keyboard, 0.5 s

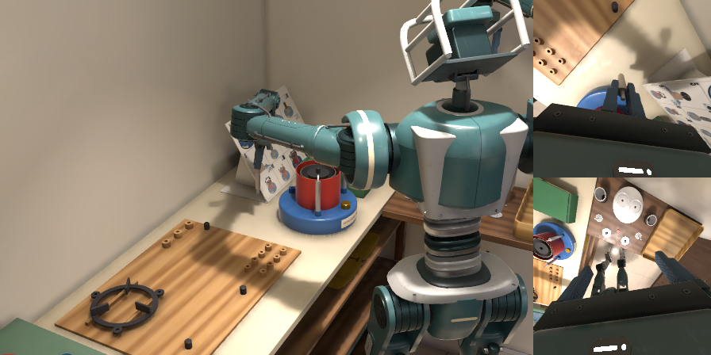R 593 583 1891, 0 100 0, 99 0 12, 110. L -56 901 1835, -18 98 -2, -9 1 100, 15. Base. Camera 1101, -1 46 89, 100 3 0

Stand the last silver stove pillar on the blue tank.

L> d89 r9 w51 q10 x15
